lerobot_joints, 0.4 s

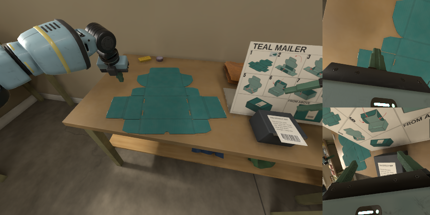R joints 64 84 -21 94 115 -69 19, 527 -475 145, 45 51 -74, -12 -78 -61, 110. L joints 130 26 -96 66 84 -75 42, 712 194 104, 31 0 -95, 1 -100 0, 0. Torso joints 299. Base. Head 0 48. Camera 225 0 438, 67 0 -74, 0 -100 0
{"right_j1.pos": 64.4, "right_j2.pos": 83.7, "right_j3.pos": -20.7, "right_j4.pos": 93.6, "right_j5.pos": 114.6, "right_j6.pos": -69.0, "right_j7.pos": 19.2, "right_grip.pos": 100, "left_j1.pos": 130.0, "left_j2.pos": 25.7, "left_j3.pos": -95.9, "left_j4.pos": 66.1, "left_j5.pos": 84.5, "left_j6.pos": -75.4, "left_j7.pos": 42.1, "left_grip.pos": 0, "t1.pos": 298.7, "forward.pos": 0.0, "left.pos": 0.0, "turn_left.pos": 0.0, "pan.pos": 0.1, "tilt.pos": 47.9}

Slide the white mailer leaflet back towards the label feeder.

{"right_j1.pos": 80.2, "right_j2.pos": 68.0, "right_j3.pos": -36.7, "right_j4.pos": 86.0, "right_j5.pos": 104.5, "right_j6.pos": -71.1, "right_j7.pos": 21.6, "right_grip.pos": 100, "left_j1.pos": 129.8, "left_j2.pos": 25.6, "left_j3.pos": -96.0, "left_j4.pos": 65.9, "left_j5.pos": 84.5, "left_j6.pos": -75.3, "left_j7.pos": 42.0, "left_grip.pos": 0, "t1.pos": 299.9, "forward.pos": 0.0, "left.pos": 0.0, "turn_left.pos": 0.0, "pan.pos": 0.0, "tilt.pos": 47.9}
